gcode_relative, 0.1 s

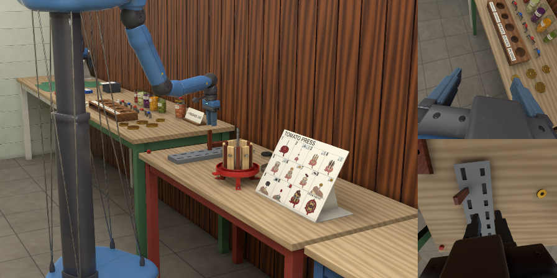R 555 -311 946, 4 -2 -100, -35 -94 0, 28. L 460 512 1196, 53 41 -74, 62 -79 0, 94. Base. Camera -2069 -2101 1673, 80 55 -25, 57 -82 0

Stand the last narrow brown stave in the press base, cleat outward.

T1 G91 G1 X14.0 Y12.8 Z-3.0 A0.3 B0.3 C-1.3 S27.8
